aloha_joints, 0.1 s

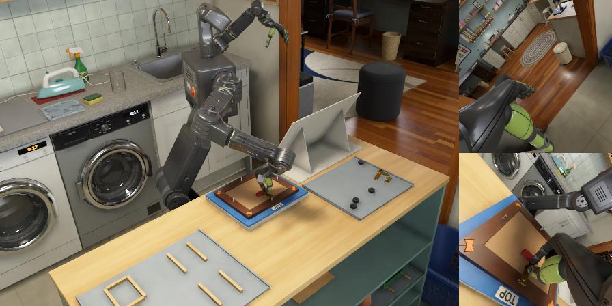R joints 86 128 -108 94 120 -98 -153, 53 -540 73, 17 10 -98, -36 93 3, 0, tips 16 39 124, 16 55 125, 6 45 63, -10 43 56, -22 42 51. L joints 75 56 -36 101 66 -101 29, 507 338 331, 0 0 -100, -100 0 0, 96, tips 15 12 123, 21 -106 124, 4 -106 125, -13 -107 122, -28 -104 102. Torso joints 464. Base. Camera -498 -1833 1061, 26 82 -50, 94 -34 -6
[1.309, 0.984, -0.622, 1.757, 1.144, -1.769, 0.503, 1.00, 0.015, 0.012, 0.123, 0.021, -0.106, 0.124, 0.004, -0.106, 0.125, -0.013, -0.107, 0.122, -0.028, -0.104, 0.102, 1.506, 2.241, -1.878, 1.648, 2.090, -1.707, -2.667, 0.00, 0.016, 0.039, 0.124, 0.016, 0.055, 0.125, 0.006, 0.045, 0.063, -0.010, 0.043, 0.056, -0.022, 0.042, 0.051, 0.464, 0.000, 0.000, 0.000]

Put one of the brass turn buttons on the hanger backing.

[1.309, 0.984, -0.622, 1.758, 1.144, -1.769, 0.503, 1.00, 0.015, 0.012, 0.123, 0.021, -0.106, 0.124, 0.004, -0.106, 0.125, -0.013, -0.107, 0.122, -0.028, -0.104, 0.102, 1.509, 2.237, -1.888, 1.642, 2.088, -1.701, -2.671, 0.00, 0.018, 0.051, 0.120, 0.018, 0.043, 0.121, 0.006, 0.045, 0.063, -0.010, 0.043, 0.056, -0.021, 0.041, 0.052, 0.464, 0.000, 0.000, 0.000]
